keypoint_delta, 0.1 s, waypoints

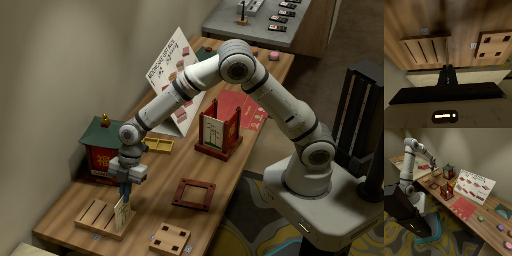R -202 1113 1042, -15 94 -31, 93 3 -37, 2. Base. Camera 1242, 0 62 78, 100 -1 0

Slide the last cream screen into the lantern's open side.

R508454516504501499496501502 B500500500
